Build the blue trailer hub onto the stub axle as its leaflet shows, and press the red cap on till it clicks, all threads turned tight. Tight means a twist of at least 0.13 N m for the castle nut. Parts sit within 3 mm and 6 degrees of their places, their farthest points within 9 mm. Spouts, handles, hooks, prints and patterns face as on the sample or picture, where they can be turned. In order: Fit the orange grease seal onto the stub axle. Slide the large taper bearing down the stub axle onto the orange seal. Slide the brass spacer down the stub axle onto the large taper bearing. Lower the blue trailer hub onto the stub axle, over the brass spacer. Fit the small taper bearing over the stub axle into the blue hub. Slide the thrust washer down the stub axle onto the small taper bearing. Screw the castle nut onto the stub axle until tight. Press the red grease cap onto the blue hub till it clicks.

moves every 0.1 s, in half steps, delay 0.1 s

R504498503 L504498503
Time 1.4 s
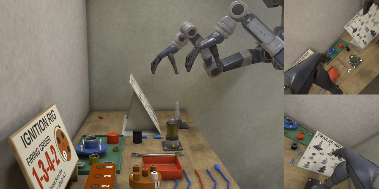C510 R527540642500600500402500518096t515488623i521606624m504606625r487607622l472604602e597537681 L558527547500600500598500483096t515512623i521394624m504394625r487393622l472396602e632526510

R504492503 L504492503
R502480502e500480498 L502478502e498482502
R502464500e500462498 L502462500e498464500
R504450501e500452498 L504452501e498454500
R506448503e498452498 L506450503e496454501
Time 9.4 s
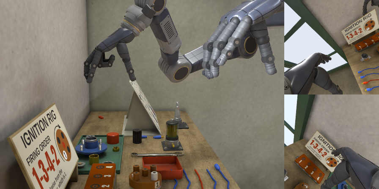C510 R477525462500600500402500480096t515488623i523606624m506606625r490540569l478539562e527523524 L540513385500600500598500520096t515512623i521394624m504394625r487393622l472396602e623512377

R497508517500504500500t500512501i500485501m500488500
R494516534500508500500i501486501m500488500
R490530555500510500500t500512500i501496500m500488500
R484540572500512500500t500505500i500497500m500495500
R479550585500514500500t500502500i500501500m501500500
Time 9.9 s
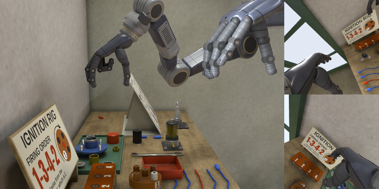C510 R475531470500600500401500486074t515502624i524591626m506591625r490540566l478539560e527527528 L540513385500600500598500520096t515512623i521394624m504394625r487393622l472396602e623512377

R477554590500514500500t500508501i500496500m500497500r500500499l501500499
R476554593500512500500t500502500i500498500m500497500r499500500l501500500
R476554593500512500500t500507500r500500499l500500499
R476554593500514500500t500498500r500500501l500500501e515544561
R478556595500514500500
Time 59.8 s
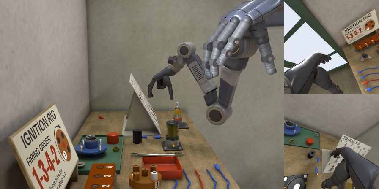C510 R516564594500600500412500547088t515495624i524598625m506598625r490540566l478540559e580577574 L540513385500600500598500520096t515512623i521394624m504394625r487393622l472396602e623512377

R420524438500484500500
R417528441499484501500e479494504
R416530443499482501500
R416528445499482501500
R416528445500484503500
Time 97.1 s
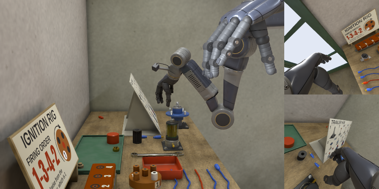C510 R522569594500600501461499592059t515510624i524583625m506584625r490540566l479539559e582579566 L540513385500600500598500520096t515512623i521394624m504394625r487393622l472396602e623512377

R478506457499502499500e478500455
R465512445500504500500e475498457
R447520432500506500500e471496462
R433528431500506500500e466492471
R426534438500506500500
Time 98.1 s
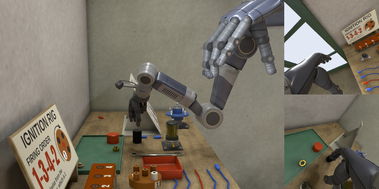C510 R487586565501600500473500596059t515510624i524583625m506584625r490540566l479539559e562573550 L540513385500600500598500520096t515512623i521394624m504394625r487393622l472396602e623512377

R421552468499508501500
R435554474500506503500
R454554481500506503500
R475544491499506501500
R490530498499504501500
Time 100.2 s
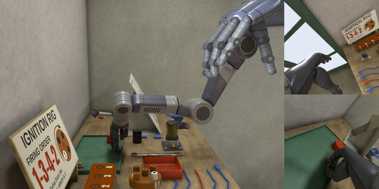C510 R471609558500600500480500598018t516529624i523561625m506563625r490540564l479539558e554568546 L540513385500600500598500520096t515512623i521394624m504394625r487393622l472396602e623512377

Rt501516495i499491497m500491496r500500497
Rt500516496m500491497r500500497l501500498
Rr500500497l500500498
hold
Rt500516495i499493498r500501497l500500498
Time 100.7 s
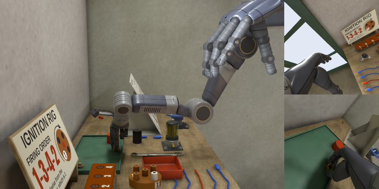C510 R471609558500600500480500598017t516530624i524560625m506562625r490540560l479539554e554568546 L540513385500600500598500520096t515512623i521394624m504394625r487393622l472396602e623512377

hold
R501486501l500501498
R503466503500496500500r499501498
R507442507500494500500
R514426514500494500500
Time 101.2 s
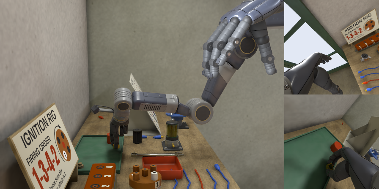C510 R471604558500600500479500598017t516530624i524560625m506563625r490541557l479540552e554568546 L540513385500600500598500520096t515512623i521394624m504394625r487393622l472396602e623512377

R532422530500492500500t499516495i498493498r500502499l500501499
R555430547500492500500
R570444563500492500500
R577458570500492500500
R580466573500492497500
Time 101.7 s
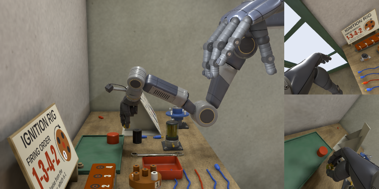C510 R486585571499600500471500596017t515530624i524560625m506563625r490543556l478541551e562573551 L540513385500600500598500520096t515512623i521394624m504394625r487393622l472396602e623512377

R579466571500492497500
R577468573500492500500
R577470576500492500500
R574472578500492500500
R571474581501492499500
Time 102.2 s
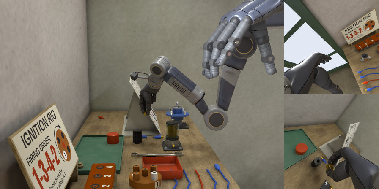C510 R505577589500600499464500593017t515530624i524560625m506563625r490543556l478541551e572577555 L540513385500600500598500520096t515512623i521394624m504394625r487393622l472396602e623512377

R568478587501494499500
R567480588500494500500
R563482590500492500500
R560484593500492500500
R557486595500492500500
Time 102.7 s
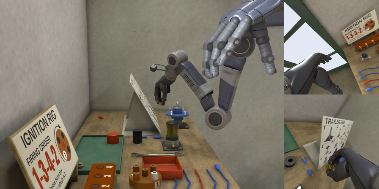C510 R524571615500600499457500590017t515530624i524560625m506563625r490543556l478541551e575578560 L540513385500600500598500520096t515512623i521394624m504394625r487393622l472396602e623512377

R556490597501492499500
R553492600501492499500
R550494599501492501500
R549496601501492501500
R549498598501492499500
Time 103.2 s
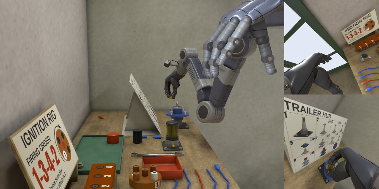C510 R538569642500600499450500587017t515530624i524560625m506563625r490543556l478541551e569574572 L540513385500600500598500520096t515512623i521394624m504394625r487393622l472396602e623512377

R543508587501492499500
R535522570500492500500
R522528543501494501500
R510526516501496501500
R504516501
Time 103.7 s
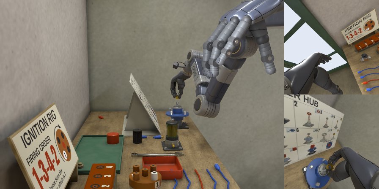C510 R546575657500600499444500583017t515530624i524560625m506563625r490543556l478541551e569572579 L540513385500600500598500520096t515512623i521394624m504394625r487393622l472396602e623512377

Rt499515496m500490496
hold
hold
R500504500
R499508499
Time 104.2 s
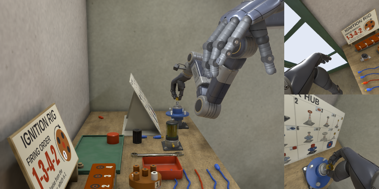C510 R546575657500600500444500583017t515529624i524560625m506563625r490543556l478541551e569572579 L540513385500600500598500520096t515512623i521394624m504394625r487393622l472396602e623512377

R500508497
R501508499
R501508501
R501510501
R503512500500498500500
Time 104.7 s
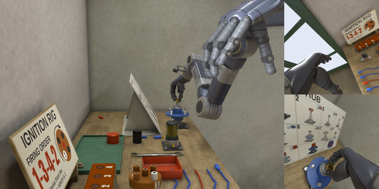C510 R545578657500600500444500583017t515529624i524560625m506563625r490543556l478541551e570573577 L540513385500600500598500520096t515512623i521394624m504394625r487393622l472396602e623512377

R503514500
R503512500
R503508500
R503504500
hold
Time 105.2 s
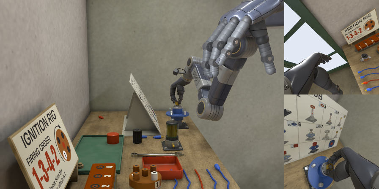C510 R545581657500600500444500583017t515530624i524560625m506563625r490543556l478541551e571574576 L540513385500600500598500520096t515512623i521394624m504394625r487393622l472396602e623512377

hold
R503504503t500508498i499497499m500495498
R501504504t500499500i500499500m500499500
R500504506t500499500i500502500m500502500
R500506508t500498500i500503500m500503500
R498508510t500497500i500505500m500504500
R494508511t500494499i500510500m500508500r500499502l500499501
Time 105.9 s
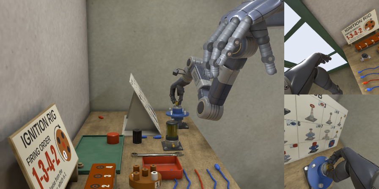C510 R545582658500600500444500583024t515525625i524562625m506565625r490543556l478541551e571574576 L540513385500600500598500520096t515512623i521394624m504394625r487393622l472396602e623512377

R482504507t500494499i500509500m500507500r500496504l501497503
R470502504r500499505l501498505
R470500512r500499503l500499503
R479498527t501504500i500501500r500501504l500500502
R494498534t500507500r500500504l500500502
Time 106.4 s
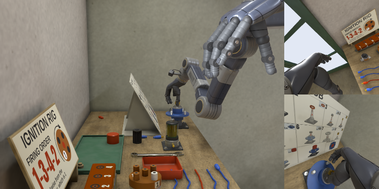C510 R539582660500600499444500583045t516513624i524572625m506572625r490541561l478539555e569573577 L540513385500600500598500520096t515512623i521394624m504394625r487393622l472396602e623512377

R512500535t498509500
R531500529t496510499r500500502l501500502
R544500516t491508499r500500502
R547500496r500499501l500500502
R538504476t487494501r500499501
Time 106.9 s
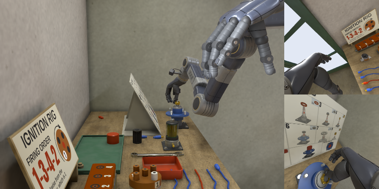C510 R542582666500600500444500583026t521532622i524572625m506573625r490541565l479539558e568570581 L540513385500600500598499520096t515512623i521394624m504394625r487393622l472396602e623512377

R517506463t491487502l500500501
R493504462t497485502
R473500473t500489501
R465500490t504492501
R467500510500500500500t507497501
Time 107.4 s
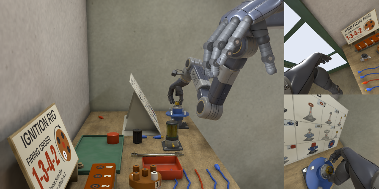C510 R542582659500600500444500583044t506514624i524572625m506573625r490540566l479539559e570573576 L540513385500600500598500520096t515512623i521394624m504394625r487393622l472396602e623512377

R477500525t509502501
R493500535t508508500
R512500538t504513500
R529500530t499516499
R541500516t494516499
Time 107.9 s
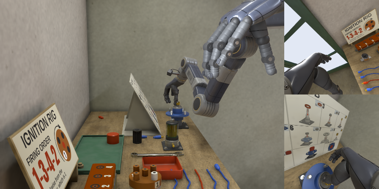C510 R539582665500600499444500583044t528514624i524572625m506573625r490540566l479539559e567570581 L540513384500600500598499520096t515512623i521394624m504394625r487393622l472396602e623512377

R547500499t491512499
R544502485t486504500
R530506473t483494502
R510508468t481484504
R495510474t480476505
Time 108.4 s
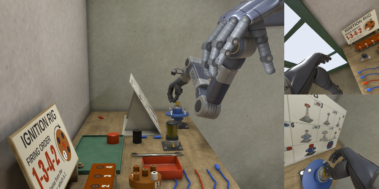C510 R543581661499600501444499583013t523545618i524572625m506573625r490540566l479539559e570573578 L540513386500600500598500520096t515512623i521394624m504394625r487393622l472396602e623512377

R485510487t479469505
R483510506t482465505
R490510521t486464504
R508510531t489467501
R527508536t492473499
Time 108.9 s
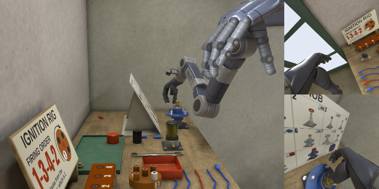C510 R536581663500600500443500582037t512521624i524572625m506573625r490540566l479539559e567571580 L540513385500600500598499520096t515512623i521394624m504394625r487393622l472396602e623512377

R545508526
R558508511t487483498
R561510494t481484498
R557510478t478482499
R544510468t475476499
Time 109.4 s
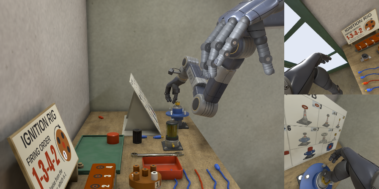C510 R541581664499600500444499583030t528527623i524572625m506573625r490540566l479539559e568571580 L539513385501600500598499520096t515512623i521394624m504394625r487393622l472396602e624512377

R529512466t473472499
R506510480t471476497
R470502493t495506500
R463502511t510518502
R470502527t513519502
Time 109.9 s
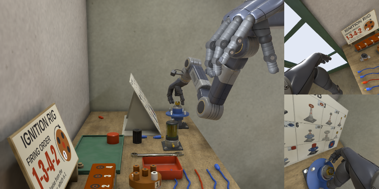C510 R541582660500600500444500583050t505507624i524572625m506573625r490540566l479539559e569573577 L541512385500600500598500520096t515512623i521394624m504394625r487393622l472396602e623512377

R491500534t511514500e496488527
R512500538t506520499
R535500533t500519498
R545500517t494513498
R545500495t491505499
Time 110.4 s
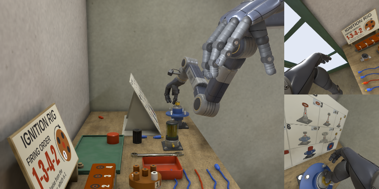C510 R541582666500600500444500583029t523528623i524572625m506573625r490540566l479539559e568571581 L540513385500600500598500520096t515512623i521394624m504394625r487393622l472396602e623512377

R536502473t491497501
R515502461t494492502
R495502460t497488503
R490502473t502487503
Rt507489502
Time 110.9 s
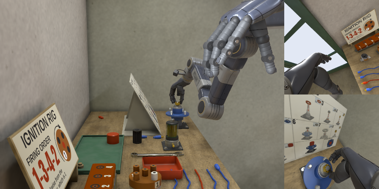C510 R546582660500600500444500583032t506526623i524572625m506573625r490540566l479539559e571573578 L540512385500600500598500520096t515512623i521394624m504394625r487393622l472396602e623512377

Rt508494501
Rt507497500
R501500501t504501500
R490500498500496500500t501503500
R476498496500492500500t499503500
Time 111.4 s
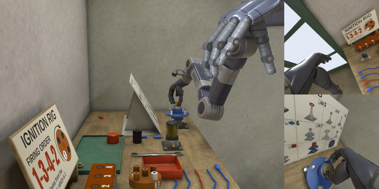C510 R543583659500600500443500582039t516519625i524572625m506573625r490540566l479539559e571574576 L540513385500600500598500520096t515512623i521394624m504394625r487393622l472396602e623512377

R470498504500490500500
R472500517500490500500t499503500
R481500527500490500500t500505499
R494500534500490500500t500507499
R512500533500490500500t498507499
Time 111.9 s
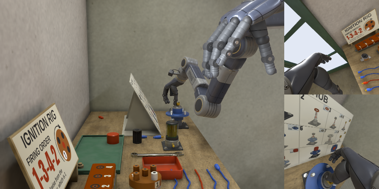C510 R537582663501600500435501576038t518520625i524572625m506573625r490540566l479539559e568571581 L540513385500600500598500520096t515512623i521394624m504394625r487393622l472396602e623512377

R527500527501490501500
R537500515501490501500t495501500
R541502499500488500500t495497500
R537502483499488499500t496494501
R526504469497490500500t498492501
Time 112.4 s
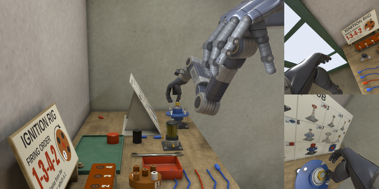C510 R544582665501600500428500569033t513525624i524572625m506573625r490540566l479539559e570570584 L540512385500600500598500520096t515512623i521394624m504394625r487393622l472396602e623512377

R509500463500490500500t501496501
R495500463500490500500
R480500472500490500500t503499500
R470500481499490501500t503500500
R465498495499490501500t504502500
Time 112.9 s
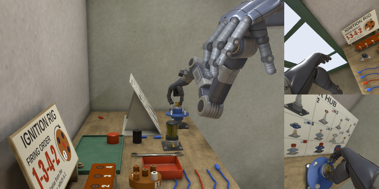C510 R543582657500600500422500563038t514519625i524572625m506573625r490540566l479539559e572572580 L540513385500600500598500520096t515512623i521394624m504394625r487393622l472396602e623512377

R467500510500490500500
R477500522500490500500t501502499
R488500531500490500500t499501500
R505500534500490500500
R518498533501488501500t496501500
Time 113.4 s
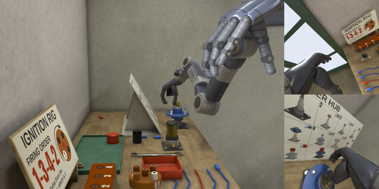C510 R536582662500600500416501554035t519522624i524572625m506573625r490540566l479539559e569569586 L540513385500600500598500520096t515512623i521394624m504394625r487393622l472396602e623512377

R532500524501488501500t494499500
R541502510500490500500t494496500
R543502492500490500500t495494500
R534502475500490500500t498493501
R519500465500490500500t501498500
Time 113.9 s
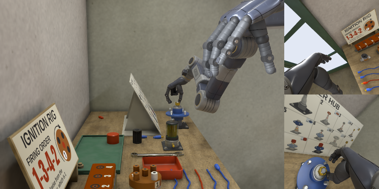C510 R544582663500600500411500545037t513521624i524572625m506573625r490540566l479539559e571569588 L540512386500600500598500520096t515512623i521394624m504394625r487393622l472396602e623512377

R507500462500490500500t502500500
R506500475
R510502490t501501500
hold
hold
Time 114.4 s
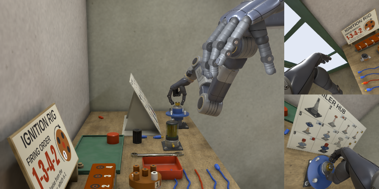C510 R546583657500600501409500541037t514521624i524572625m506573625r490540566l479539559e573571585 L540513385500600500598500520096t515512623i521394624m504394625r487393622l472396602e623512377

R503500500
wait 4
R501500499
hold
hold
hold
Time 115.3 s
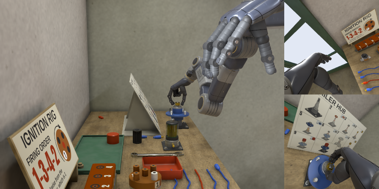C510 R546583657500600500409500541036t514521624i524572625m506573625r490540566l479539559e573571585 L540513385500600500598500520096t515512623i521394624m504394625r487393622l472396602e623512377

Rt501508500i500492500m500491500
Rt501512500i500488500m500488500
Rt500511500i500488500m500488500
Rt500501499i500501499m500500499
Rt501510496i499499498m500497497r500500498l500501498
Rt502520493i498495497m500493495r500500497l501500497
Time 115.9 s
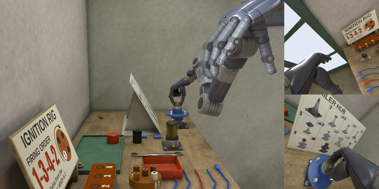C510 R546583657500600500409500541022t515527625i524564625m506564626r490540566l479539559e573571585 L540513385500600500598500520096t515512623i521394624m504394625r487393622l472396602e623512377

Rt502523492i498491497m500490495r500500497l501501497
Rt502523492i499490497m499489495r500500497l501501497
R499498501500508500500m499489496r500500497
R499498501500524500500r500500497l500500498
R501498501500534500500t503523492r500500497l500500498
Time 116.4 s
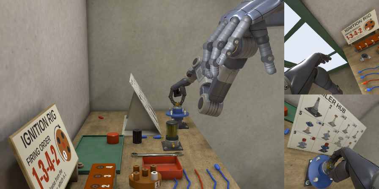C510 R546583657500600500411500546018t515529624i524562624m506563624r490540561l479540555e573572583 L540513385500600500598500520096t515512623i521394624m504394625r487393622l472396602e623512377

R501498501500538500500l500500498
R501498501501538501500r500501497l500501498
R501498501501538501500
R501498501500538500500
R501498501500538500500r499501499l500501499
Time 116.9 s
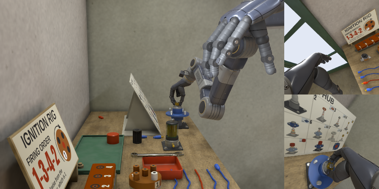C510 R546583657500600500432500573018t515529624i524562624m506563625r491541557l479541552e573574577 L540513385500600500598500520096t515512623i521394624m504394625r487393622l472396602e623512377

R501498501500538500500
R501498501500538500500
R501498501500538500500r500502499
R501498501500538500500
R501498501500538500500
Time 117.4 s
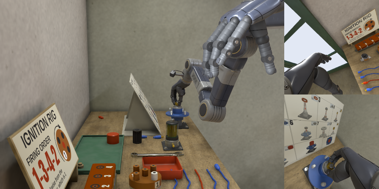C510 R546583657500600500462500593018t515529624i524562624m506563625r490543556l478542551e572575572 L540513385500600500598500520096t515512623i521394624m504394625r487393622l472396602e623512377

R501498501500538500500
R501498501500528500500
R501498501500514500500
hold
hold
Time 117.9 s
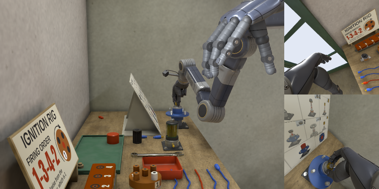C510 R546583657500600500486500599018t515529624i524562624m506563625r490543556l478542551e571575571 L540513385500600500598500520096t515512623i521394624m504394625r487393622l472396602e623512377

R501498501500514500500
R501498501500528500500
R501498501500532500500
R503498500500532500500
R503498500500532500500
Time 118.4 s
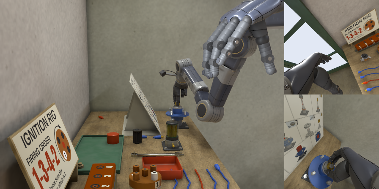C510 R546583657500600500502500600018t515529624i524562624m506563625r490543556l478542551e569574571 L540513385500600500598500520096t515512623i521394624m504394625r487393622l472396602e623512377

R503498500500534500500
R503498500500534500500
R503498500500530500500
R503498500500518500500
hold
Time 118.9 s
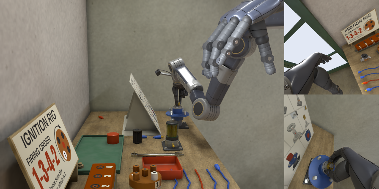C510 R546583657500600500534500594018t515530624i524562624m506563625r490543556l478542551e565573572 L540513385500600500598500520096t515512623i521394624m504394625r487393622l472396602e623512377

hold
hold
Ri498489497m500490496
hold
R503496500
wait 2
R504496501t501512497i499495498m500495498
R504496504t500501500i500501500m500499500
R506496506t500499500i500502500m500502500
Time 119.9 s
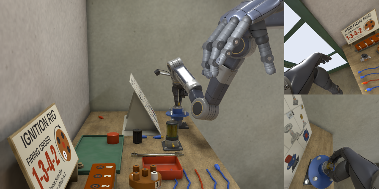C510 R546583657500600500534500594020t515528624i524563625m506563625r490543556l478542551e565572572 L540513385500600500598500520096t515512623i521394624m504394625r487393622l472396602e623512377

R507496507t500498499i500503500m500503500
R506498509t500498499i500504500m500505500
R501500510500498500500t500496499i500507500m500507500r500499502l500499501
R490500515500488500500t500497500m500506500r500497503l500500503
R480498522500478500500i500504500r500499505l500499504
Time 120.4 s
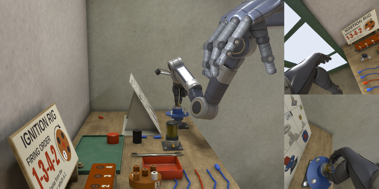C510 R545583660500600500531500595037t514519624i524570625m506571625r490542558l478541552e564572573 L540513385500600500598500520096t515512623i521394624m504394625r487393622l472396602e623512377

R483498528500474500500r500499503l501497504
R491500531500472500500t501502500l501498505
R504500530500472500500t500503500i500501501r500499505
R515500527501472501500t500506500
R525500517501472501500t498507500r500500504l500500502
